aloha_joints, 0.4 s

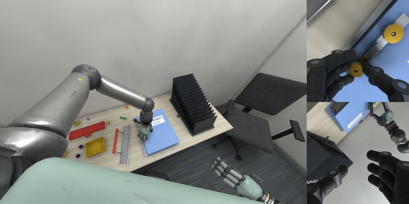R joints -14 97 -81 129 53 27 -8, 273 -276 239, 68 69 -26, -41 65 64, 32, tips 0 -26 145, 23 23 147, 0 24 147, -23 24 146. L joints 87 19 -126 102 -59 -5 -33, 405 122 76, -10 7 -99, 91 -40 -12, 16, tips 0 16 144, 23 -12 145, 0 -19 146, -23 -12 144. Torso joints 854. Base. Head 10 50. Camera 130 13 796, 63 11 -77, 17 -98 0
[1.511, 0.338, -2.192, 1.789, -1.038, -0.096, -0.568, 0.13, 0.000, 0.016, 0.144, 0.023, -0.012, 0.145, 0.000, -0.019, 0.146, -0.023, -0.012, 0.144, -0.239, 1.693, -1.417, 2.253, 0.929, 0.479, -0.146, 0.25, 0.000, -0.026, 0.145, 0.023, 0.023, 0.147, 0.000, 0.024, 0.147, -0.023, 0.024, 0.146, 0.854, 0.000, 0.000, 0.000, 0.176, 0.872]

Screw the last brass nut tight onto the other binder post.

[1.508, 0.281, -2.194, 1.823, -1.085, -0.187, -1.272, 0.01, 0.000, 0.010, 0.142, 0.023, -0.012, 0.144, 0.000, -0.008, 0.143, -0.023, -0.011, 0.144, -0.241, 1.694, -1.419, 2.253, 0.933, 0.482, -0.148, 0.25, 0.000, -0.026, 0.145, 0.023, 0.023, 0.146, 0.000, 0.023, 0.147, -0.023, 0.024, 0.146, 0.854, 0.000, 0.000, 0.000, 0.176, 0.872]
